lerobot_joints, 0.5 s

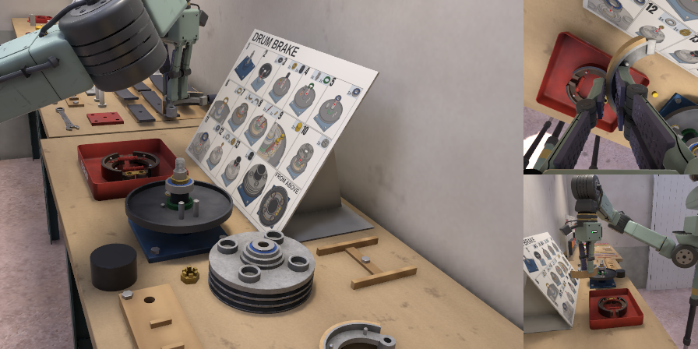R joints 14 112 -72 97 -66 103 39, 591 300 166, 1 1 -100, 77 -64 0, 10. Torso joints 567. Base. Camera 672 -670 410, 9 92 -39, 100 -7 7
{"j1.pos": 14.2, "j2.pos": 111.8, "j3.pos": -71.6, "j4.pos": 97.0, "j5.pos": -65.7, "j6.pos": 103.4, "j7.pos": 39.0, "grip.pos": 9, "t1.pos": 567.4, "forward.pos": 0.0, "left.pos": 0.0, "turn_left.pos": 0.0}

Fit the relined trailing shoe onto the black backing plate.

{"j1.pos": 34.8, "j2.pos": 108.4, "j3.pos": -62.3, "j4.pos": 109.9, "j5.pos": -61.7, "j6.pos": 107.6, "j7.pos": 8.1, "grip.pos": 0, "t1.pos": 567.0, "forward.pos": -0.1, "left.pos": -0.1, "turn_left.pos": 0.0}
